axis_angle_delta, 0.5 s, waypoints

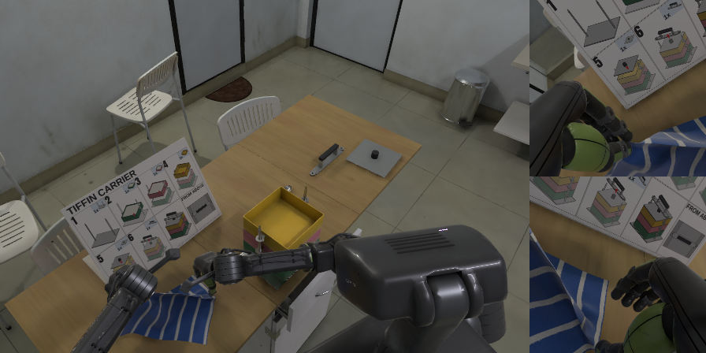R 514 124 70, 0 7 -100, 100 4 1, 48, tips 15 15 124, 21 78 125, 4 78 125, -13 79 122, -27 81 109. L 523 296 147, 1 -7 -100, -95 -32 1, 0, tips 15 -40 125, 22 -53 126, 4 -51 125, -12 -47 121, -28 -49 109. Base. Camera -76 281 1058, 62 -36 -69, -49 -87 1

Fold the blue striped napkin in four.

right position: -1.5 1.1 -0.4; rotation: -0.03 0.03 -1.00 2.8; gripper: 4.7; thumb: 0.0 0.0 0.0; index: 0.0 -0.1 0.0; middle: 0.0 0.0 0.0; ring: 0.0 0.0 0.0; little: 0.0 0.0 0.0
left position: 0.0 0.0 -0.1; rotation: 0.20 -0.10 0.98 0.4; thumb: 0.2 -1.7 -0.6; index: -0.2 1.1 -0.4; middle: 0.0 0.4 -0.2; ring: 0.0 0.0 0.0; little: 0.0 -0.1 0.0
base: 0.0 0.0 0.0
